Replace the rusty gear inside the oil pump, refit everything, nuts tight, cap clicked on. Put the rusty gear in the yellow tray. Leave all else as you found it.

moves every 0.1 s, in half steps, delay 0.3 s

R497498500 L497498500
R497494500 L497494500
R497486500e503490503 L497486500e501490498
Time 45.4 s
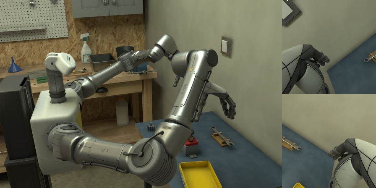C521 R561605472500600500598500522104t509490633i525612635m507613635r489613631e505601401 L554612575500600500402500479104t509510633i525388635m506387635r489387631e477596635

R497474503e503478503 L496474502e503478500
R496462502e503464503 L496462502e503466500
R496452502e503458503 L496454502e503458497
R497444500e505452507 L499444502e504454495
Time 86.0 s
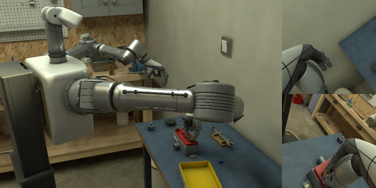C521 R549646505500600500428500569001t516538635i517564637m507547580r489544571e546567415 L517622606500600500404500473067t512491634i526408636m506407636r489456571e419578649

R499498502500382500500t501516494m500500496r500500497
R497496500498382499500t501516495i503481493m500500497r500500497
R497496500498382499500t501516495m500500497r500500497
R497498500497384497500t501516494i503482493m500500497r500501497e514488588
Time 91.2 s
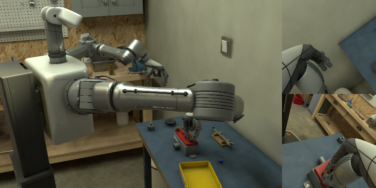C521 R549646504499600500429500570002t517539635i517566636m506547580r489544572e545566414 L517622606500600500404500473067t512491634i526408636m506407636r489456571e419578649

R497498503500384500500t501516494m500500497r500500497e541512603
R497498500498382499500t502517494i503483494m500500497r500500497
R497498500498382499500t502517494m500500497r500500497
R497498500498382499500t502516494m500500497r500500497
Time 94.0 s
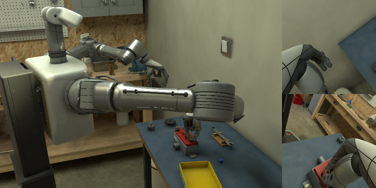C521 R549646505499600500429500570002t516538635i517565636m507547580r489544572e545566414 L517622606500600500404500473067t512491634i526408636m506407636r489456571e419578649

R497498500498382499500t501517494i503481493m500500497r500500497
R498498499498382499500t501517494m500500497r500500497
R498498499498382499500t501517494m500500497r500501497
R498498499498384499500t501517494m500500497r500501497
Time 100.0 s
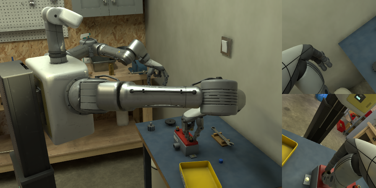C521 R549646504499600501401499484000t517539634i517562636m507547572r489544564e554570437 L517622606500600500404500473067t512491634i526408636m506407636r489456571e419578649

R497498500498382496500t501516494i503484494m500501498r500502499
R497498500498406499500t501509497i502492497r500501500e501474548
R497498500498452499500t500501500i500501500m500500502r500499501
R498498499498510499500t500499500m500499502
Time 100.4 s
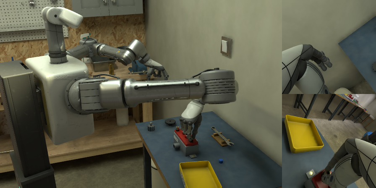C521 R549646505499600501446500416000t517538634i517562636m507548569r489546561e556567451 L517622606500600500404500473067t512491634i526408636m506407636r489456571e419578649

R497498497498566499500
R500498497500602500500t500499500i499500500
R500498497500616500500i500501500e496518446
R498500499502618501500t499496499i499504499
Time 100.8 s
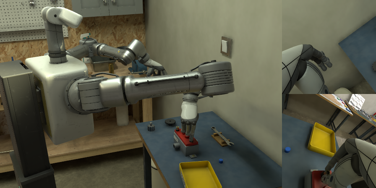C521 R549646505500600500463500407003t516537634i517564636m507548570r489545561e556566452 L517622606500600500404500473067t512491634i526408636m506407636r489456571e419578649

R498498499502616501500t499495500i499506499m500499505r500499505
R498498499502616501500t499496500i499505500r500499506
R497498497500618500500t500499500i500502500r500499506
R498498499501618498500t500504500i500496500m500501506r500499506e467486406
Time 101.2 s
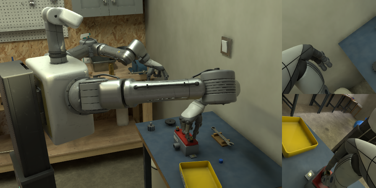C521 R549646505500600500411500454005t516535634i517566636m507548570r489545561e555568443 L517622606500600500404500473067t512491634i526408636m506407636r489456571e418578649

R498496499503616500500
R498496499503592500500t500504500i500496500r500500502
R497498497503548500500t501503500i501495500m500500501
R497498500503514500500t501503500
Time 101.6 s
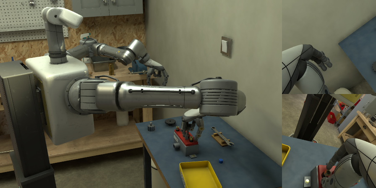C521 R549646505500600499410501544008t516533634i516568635m507547578r489543570e548566419 L517621606500600500404500473067t512491634i526408636m506407636r489456571e418578649

Rt501503501i500501500
R499500502501478498500t501503501i500501500
R498498499501440498500t500502499i500495499
R497498500500410500500t501508497i502488497m500500498r500500498
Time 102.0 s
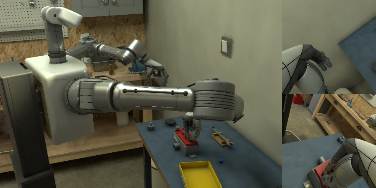C521 R549646505499600500429500570002t516537634i517565636m507547580r489543571e545565414 L517622606500600500404500473067t512491634i526408636m506407636r489456571e419578649

R497498503500400500500t501514494i503482494m500500496r500500497
R499498502498398499500t501515494i503482493r500500497e533508591
R497498500498398499500t501516494i502482493m500500497r500500497
R497496500498398499500t501515495m500500497r500500497
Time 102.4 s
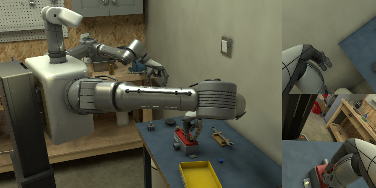C521 R549646505500600501405499532000t517539634i517564636m507547579r489543570e551569426 L517622606500600500404500473067t512491634i526408636m506407636r489456571e419578649

R497496500498398499500t501516495i503483494m500500497r500500497
R497498500498398499500t501516495m500500497r500501497e512488578
R497498500498398499500t501517494m500500497r500501497
R498498499497398497500t501516494m500500497r500501497
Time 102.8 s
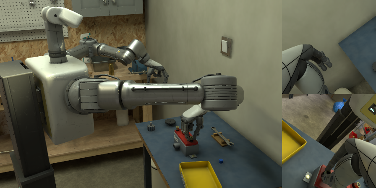C521 R549646505499600501408500462000t517539634i517563635m507547575r489543566e555569442 L517622606500600500404500473067t512491634i526408636m506407636r489456571e419578649

R498498499500398497500t502516495m500500497
R497496500498420499500t502516494m500500497r500501498
R498496499498460499500t502516495m500501497
R498498499498488499500t502517494r500502499
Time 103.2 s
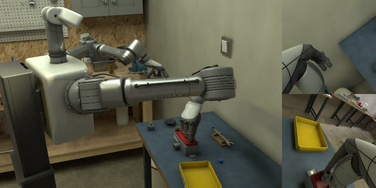C521 R549646505499600501456500410000t517539634i517562635m507548571r489545562e556565452 L517622606500600500404500473067t512491634i526408636m506407636r489456571e419578649

Rt502517494
Rt502517494
Rt500509497i501492497
Rt500499500i500499500r500499500
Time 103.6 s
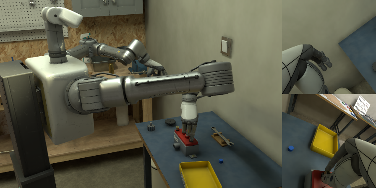C521 R549646505499600500482500402001t517538634i517562635m507549568r489546560e556564454 L517622606500600500404500473067t512491634i526408636m506407636r489456571e419578649

Ri500501500
hold
R498492499t500499500i500501500e499490507
R498482499e498480506
R497462500t499496500i499505500m500500501r500500501e495462503
R497440500500502500500t499496500m500500502r500498505e490450502
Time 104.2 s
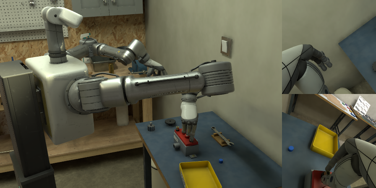C521 R549646505499600500482500402004t516536634i517564636m507549568r489546560e556563454 L517622606500600500404500473067t512491634i526408636m506407636r489456571e418578649

R497432510500522500500m500499508r500497507e488442511
R494440529500554500500m500499505r500498507e493464518
R494458545500580500500m499499507r500500505e499492520
R496480551500590500500m499500506r500500504
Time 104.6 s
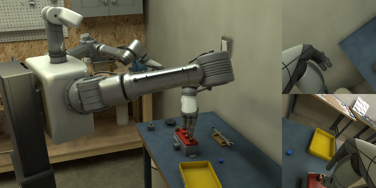C521 R549635505500600500476500403010t516532634i516569636m507548571r489544565e554553455 L517622606500600500404500473067t512491634i526408636m506407636r489456571e419578649

R494494553500594500500r500500502
R492500553502596501500r500500501
R490500552502596501500m500500501
R491500550502594501500
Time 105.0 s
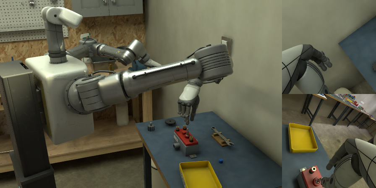C521 R548630516500600500425500434010t515532634i516569636m506547579r489543571e554554457 L517622606500600500404500473067t512491634i526408636m506407636r489456571e419578649

R491508548503590500500
R494520545503584500500
R494528532502562501500
R496528517502534501500
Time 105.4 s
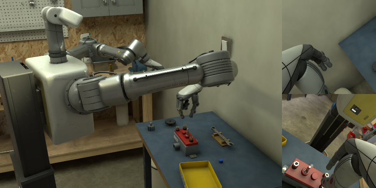C521 R546630527500600499400500495010t515532634i516569636m507547580r489543571e555557453 L517622606500600500404500473067t512491634i526408636m506407636r489456571e418578649

R498522506
R497512500
R497502497501500498500
hold
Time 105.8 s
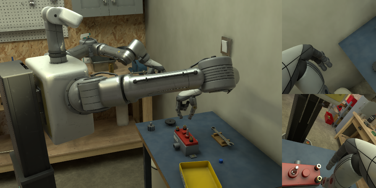C521 R546635531499600499403499524010t515532634i516569636m507547580r489543571e555560450 L517622606500600500404500473067t512491634i526408636m506407636r489456571e418578649

hold
R497512500
R497524500
R499536502
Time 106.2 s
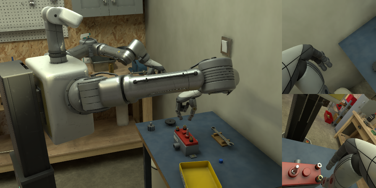C521 R546636531500600500403500524010t515532634i516569636m507547580r489543571e555561450 L517622606500600500404500473067t512491634i526408636m506407636r489456571e419578649

R500540500501500498500
R498534499
R497524497t500502500i500497500
R496512499500502500500t501505500i501494500
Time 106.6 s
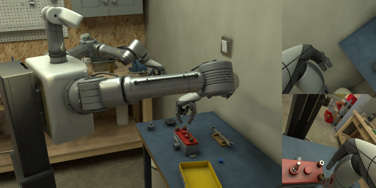C521 R546643532500600500403500524010t515532634i516569636m507547580r489543571e556564451 L517622606500600500404500473067t512491634i526408636m506407636r489456571e419578649

Ri501494500
Rt501505500i501494500
Rt501504500i501494500
Rt501505499i501493498
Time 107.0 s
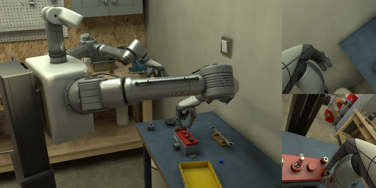C521 R546647531500600500403500525005t516535634i517565636m507547580r489543571e556566451 L517622606500600500404500473067t512491634i526408636m506407636r489456571e419578649

Rt502518493i503480491m500500498r500501498
Rt504531486i506469484m500500496r500500497
Rt504534483i507466481r500500497
Rt504534483i507465481m500500497r500500497
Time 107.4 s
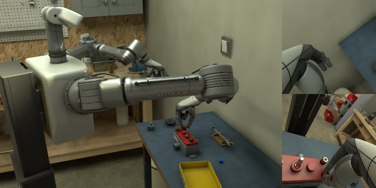C521 R546646532500600500403500525001t516538634i517562636m507547579r489544570e556566451 L517622606500600500404500473067t512491634i526408636m506407636r489456571e418578649

Rt504534483m500500497r500500497
R498496499500496500500t504534484m500500497r500500497
R498496499500480500500t504534484m500500497r500501497
R498498499501460498500t504534484m500500497r500501497
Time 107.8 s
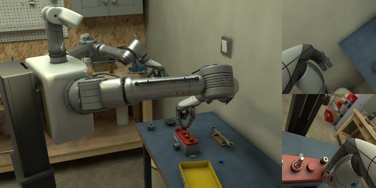C521 R546647532500600500403500525000t517539634i518561635m507547575r489544566e556566451 L517622606500600500404500473067t512491634i526408636m506407636r489456571e418578649

R498498499501428498500t504534484m500500497r500501497
R498498499500402497500t504534484m500500497
R500498500498390499500t504534484m500500497r500501498
R500498500497388497500t504534484m500501498e489486593
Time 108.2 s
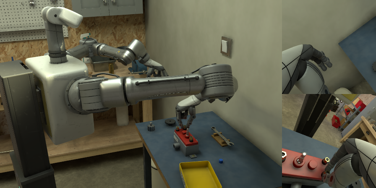C521 R546647531500600501400500505000t517539634i518561636m507548572r489545563e557567454 L517622606500600500404500473067t512491634i526408636m506407636r489456571e418578649

R498498499497388497500t504533484m500501498r500502499
R498498499500388497500t504533484
R498498499498388499500t504534484e483470557
R498498499500388497500t504533484
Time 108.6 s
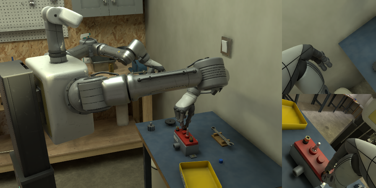C521 R546646531500600501426500433000t517539634i518562636m507548568r489546560e556566471 L517622606500600500404500473067t512491634i526408636m506407636r489456571e419578649

R498498499500388497500t504534484
R500498500500388497500t504534484
R500498500500386497500t504534484e488458508
R498498499500386497500t504533484
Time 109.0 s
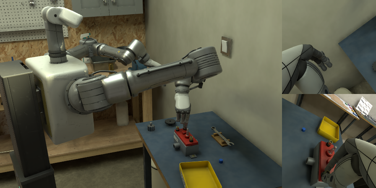C521 R546646531499600501506501400000t517539634i518561636m507549567r489547560e552558483 L517622606500600500404500473067t512491634i526408636m506407636r489456571e419578649

R498498499501388498500t504533484
R500498500500390500500t504534484
R498498499500390500500t504534484e500464448
R498498499501396498500t503526489i505473487
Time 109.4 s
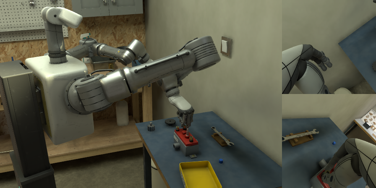C521 R546646531500600500577500436000t517539634i518561636m507549567r489547560e551549482 L517622606500600500404500473067t512491634i526408636m506407636r489456571e419578649

R498498499501434498500t501509497i502490497
R498498499500476500500t500499500i500501500
hold
R497498500500510500500i500501500
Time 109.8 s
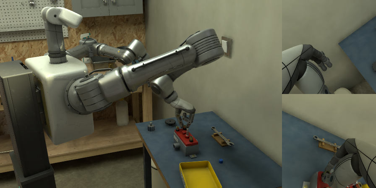C521 R546646531501600500600499499001t517538634i517562636m507549567r489547560e551543471 L517621606500600500404500473067t512491634i526408636m506407636r489456571e418578649

R498498499500548500500t500500499
R498500499502590501500t500498499i500502499
R498500499500612500500t499495500i499506499m500499503r500498503e500538565
R498500499500618500500t499494500i498507499m500499505r500497507
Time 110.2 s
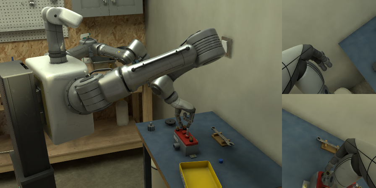C521 R546646532500600500600500495004t516536634i518564636m507549567r489547560e551543471 L517622606500600500404500473067t512491634i526408636m506407636r489456571e419578649

R498498499500618500500t500497501i499505500m500499508r500497507
R497498497499618502500i499501500m500500505r500499506
R498498496499616502500t500501500m500501504r500500504e508544509
R498500499500616500500t500501500i500498500m500500502r500500503
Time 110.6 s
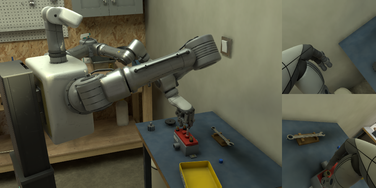C521 R546646532500600501567500426012t515531634i517570635m507548571r489544565e551550482 L517622606500600500404500473067t512491634i526408636m506407636r489456571e419578649

R500500497500616500500m500500502
R500500497502616501500m500500502
R500500497502616501500m500500502e514532452
R500500497502616501500m500500502
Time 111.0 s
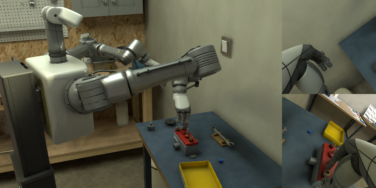C521 R546646532501600500489500401011t515531634i516570635m507547576r489544571e552559484 L517622606500600500404500473067t512491634i526408636m506407636r489456571e418578649

R498498496502616501500m500500502
R498498496503616500500
R500498497503616500500
R500498497504616501500e500500398
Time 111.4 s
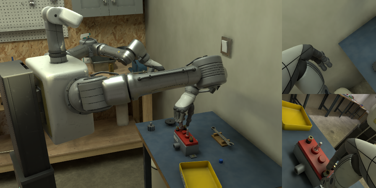C521 R546646532501600499419500441011t515532634i516569635m507547579r489544571e555565475 L517622606500600500404500473067t512491634i526408636m506407636r489456571e418578649

R497498497504618501500
R497498497503618500500t500502500
R497498497503616500500t501505500i500497500
R498498499504608501500
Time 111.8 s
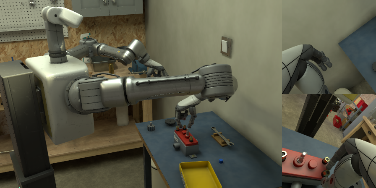C521 R546646532501600499405501530010t515532634i517569635m507547580r489544571e556566450 L517622606500600500404500473067t512491634i526408636m506407636r489456571e418578649

R498496499504570501500t501504500i500496500
R496496499504528501500t501504500i501496500
R497498500t501504500i501496500
Rt500499500i500496500
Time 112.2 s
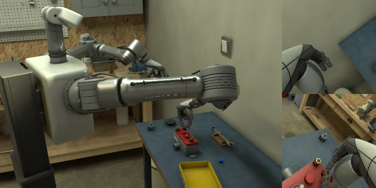C521 R546646531500600500447500585004t516536634i517566635m507547580r489544571e553561435 L517621605500600500404500473067t512491634i526408636m506407636r489456571e418578649

Rt500507498i500495498
Rt502521492i503482492m500500498r500500498
R497500497t504533485i506471485m500500496r500500497
R498500499498500499500t504535483i506468483r500500497
Rt504534484m500500497r500500497
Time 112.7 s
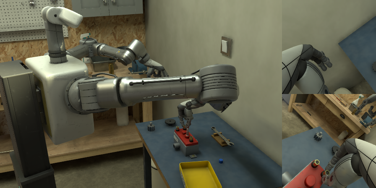C521 R546646532500600501449499586001t516538634i517563635m507547580r489544571e553561433 L517622606500600500404500473067t512491634i526408636m506407636r489456571e419578649

Rt504533484m500500497r500500497
Rt504533484m500500497r500500497
Rt504533483m500500497r500501497
R496500499500476500500t503528487i504473487m500500497r500501497
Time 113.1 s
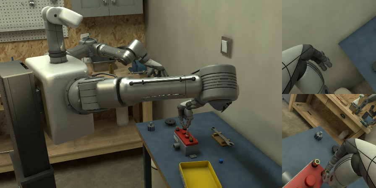C521 R546647532500600500449500586000t517540634i518562635m507548576r489544567e553561434 L517622606500600500404500473067t512491634i526408636m506407636r489456571e419578649

R496500499500430500500t502525489i503476489m500500497r500501497
R496500499500396500500t502522491i503479491m500500497
R496500499500384500500t502520493i501480492m500501497r500501498e520526601
R496500499498382499500t502519493i500482492
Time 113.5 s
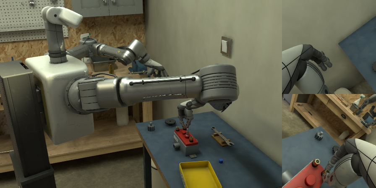C521 R546647531500600500439500579000t517540634i518562635m507548571r489545563e554564437 L517621606500600500404500473067t512491634i526408636m506407636r489456571e418578649

R496500499498384499500t502518493i502483493r500501499
R498500499497384497500t502518494
R498500499497382497500t502517494i502485494r500501500
R498500499497382497500t502517494e489484603
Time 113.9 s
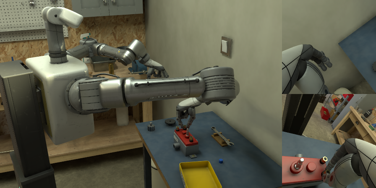C521 R546646532500600502400500510000t517539634i517562635m507549568r489546560e557568457 L517622606500600500404500473067t512491634i526408636m506407636r489456571e419578649

R498500499497382497500t502517494
R498500499497382497500t502516494
R498500499498382499500t502516495i503485495
R498500499500382497500t502516495
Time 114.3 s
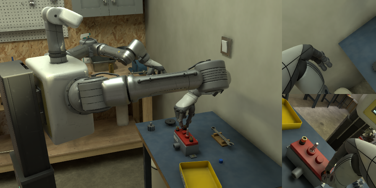C521 R546647532499600501419500441000t517539634i517563635m507549568r489547560e556567471 L517622606500600500404500473067t512491634i526408636m506407636r489456571e419578649

R500500497500384497500t502516495e485458530
R500500497500384497500t502516494
R501500498500382497500t502516494
R501500498500382497500t502516494
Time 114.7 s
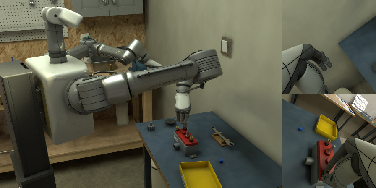C521 R546646532499600501490501400000t517539634i518563635m507549568r489547560e553561482 L517622606500600500404500473067t512491634i526408636m506407636r489456571e419578649

R501500498500384497500t502516494
R500500500500386500500t502516494
R500500500500386500500e499464442
R498500499501410498500t501508498i501492498
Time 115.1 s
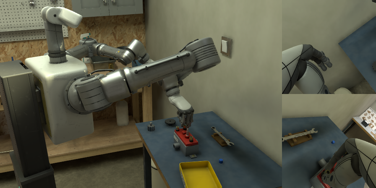C521 R546646531500600500568500427000t517539634i518563635m507549568r489547560e551552482 L517622606500600500404500473067t512491634i526408636m506407636r489456571e419578649

R498500499501454498500t500501500i500501500
R500500500500514500500t500499500
R500500500500570500500
R500500500500604500500t500500499i500501500
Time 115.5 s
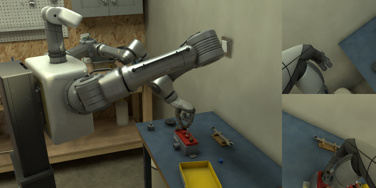C521 R546646531500600500600500499001t517539634i518563635m507549568r489547560e551544470 L517621606500600500404500473067t512491634i526408636m506407636r489456571e419578649

R498500499500616500500t500500499e501538558
R498500499500620500500t500498500i500504500
R497498497500620500500t500497500
R497498497500618503500m500500501r500499501
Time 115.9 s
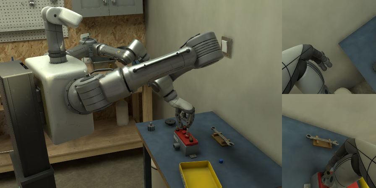C521 R546647532500600501592500461005t516536634i518564635m507549568r489547560e551548478 L517622606500600500404500473067t512491634i526408636m506407636r489456571e419578649

R498500496500618503500t500498500i499501500m500499506r500498505
R498500496499618502500r500497507e511544491
R498500499500618500500i499501500m500499505r500498507
R498498499502616501500i499501500r500499505
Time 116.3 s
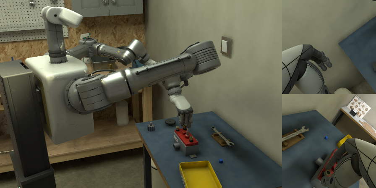C521 R546646532500600501532501405009t516533634i518568635m507549568r489547560e552556484 L517622606500600500404500473067t512491634i526408636m506407636r489456571e419578649

R500500497502616501500m499500502r500500504
R501498496502616501500t500499500m499500502
R500498497502618501500m500500502e511516422
R498498496502618501500m500500502
